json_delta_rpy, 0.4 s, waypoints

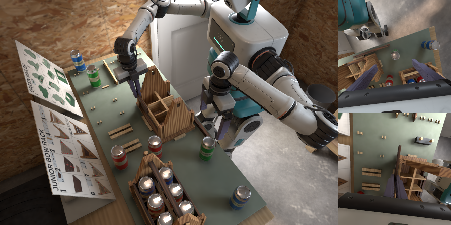R 528 6 180, -8 0 -100, -98 -18 8, 7. L 320 314 276, 0 0 -100, 0 100 0, 128. Base. Camera 631 749 967, -20 -59 -78, -95 32 0

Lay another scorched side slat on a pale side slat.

{"right": {"position": {"x": -42.1, "y": 51.7, "z": -19.1}, "rotation": {"roll": -0.1, "pitch": 4.3, "yaw": -0.1}, "grip": 0.00}, "left": {"position": {"x": -0.1, "y": -0.2, "z": 0.2}, "rotation": {"roll": -0.1, "pitch": 0.0, "yaw": 0.0}}}
